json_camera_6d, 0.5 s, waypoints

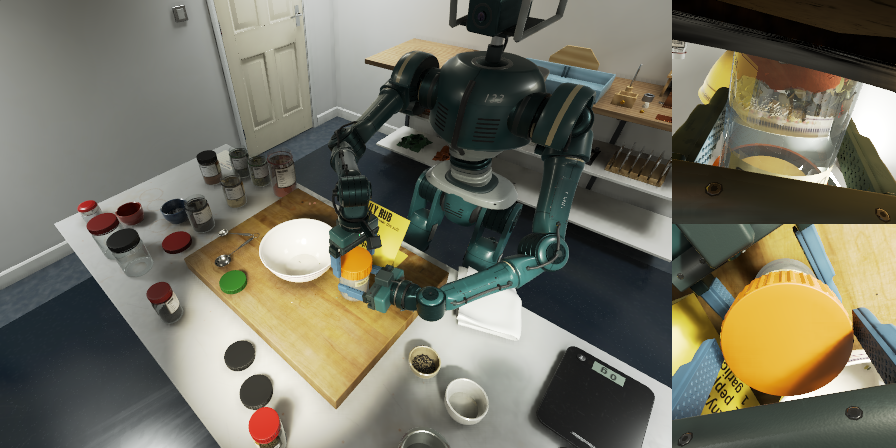R 45 88 877, 4 74 67, -76 45 -46, 100. L 40 134 919, -83 -22 52, -54 58 -62, 75. Base. Camera 809, -4 -74 -67
{"right": {"position": [0.045, 0.088, 0.877], "rotation": [0.647, 0.490, -0.585, -0.762, 0.455, -0.462], "gripper": 0.100}, "left": {"position": [0.040, 0.134, 0.919], "rotation": [0.162, 0.788, 0.594, -0.536, 0.576, -0.617], "gripper": 0.075}, "base": [0.000, 0.000, 0.000]}

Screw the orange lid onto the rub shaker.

{"right": {"position": [0.044, 0.089, 0.877], "rotation": [0.972, 0.127, -0.196, -0.231, 0.656, -0.718], "gripper": 0.100}, "left": {"position": [0.040, 0.134, 0.919], "rotation": [0.162, 0.786, 0.596, -0.536, 0.578, -0.616], "gripper": 0.065}, "base": [0.000, 0.000, 0.000]}
